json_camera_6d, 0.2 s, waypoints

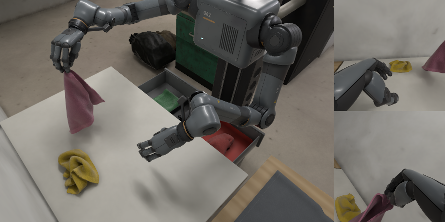R -335 -144 809, -19 94 29, -30 22 -93, 0, tips 15 49 120, 24 53 123, 6 59 126, -13 50 121. L -59 103 818, -48 16 86, 69 -53 49, 50, tips 17 -14 123, 27 -80 125, 6 -80 124, -16 -80 121. Base. Camera 953, 0 -67 -74
{"right": {"position": [-0.335, -0.144, 0.809], "rotation": [0.935, 0.259, -0.242, -0.301, 0.223, -0.927], "gripper": 0.000, "thumb": [0.015, 0.049, 0.120], "index": [0.024, 0.053, 0.123], "middle": [0.006, 0.059, 0.126], "ring": [-0.013, 0.050, 0.121]}, "left": {"position": [-0.059, 0.103, 0.818], "rotation": [-0.538, -0.831, -0.144, 0.692, -0.533, 0.488], "gripper": 0.050, "thumb": [0.017, -0.014, 0.123], "index": [0.027, -0.080, 0.125], "middle": [0.006, -0.080, 0.124], "ring": [-0.016, -0.080, 0.121]}, "base": [0.000, 0.000, 0.000]}

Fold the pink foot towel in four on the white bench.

{"right": {"position": [-0.283, -0.134, 0.777], "rotation": [0.937, 0.255, -0.238, -0.297, 0.223, -0.928], "gripper": 0.000, "thumb": [0.021, 0.068, 0.109], "index": [0.023, 0.039, 0.116], "middle": [0.006, 0.047, 0.120], "ring": [-0.013, 0.050, 0.121]}, "left": {"position": [-0.055, 0.093, 0.811], "rotation": [-0.482, -0.816, -0.319, 0.631, -0.576, 0.520], "gripper": 0.050, "thumb": [0.017, -0.013, 0.123], "index": [0.027, -0.080, 0.125], "middle": [0.006, -0.080, 0.124], "ring": [-0.016, -0.080, 0.121]}, "base": [0.000, 0.000, 0.000]}
